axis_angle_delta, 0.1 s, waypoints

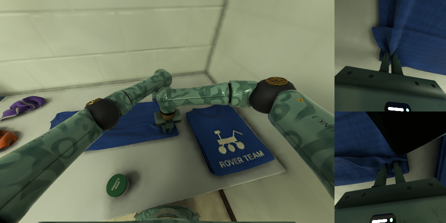R 475 -3 821, 0 0 -100, 21 -98 1, 21. L 666 33 819, 24 5 -97, -21 98 0, 8. Base. Head 0 49. Camera 172 0 1301, 66 0 -75, 0 -100 0

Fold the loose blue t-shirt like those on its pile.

right position: 0.1 -0.4 0.7; rotation: -0.92 -0.38 -0.04 0.2; gripper: 4.6
left position: 0.0 0.2 -0.4; rotation: 0.02 0.95 0.32 0.4; gripper: 0.5
base: 0.0 0.0 0.0
head: -0.9 -0.1
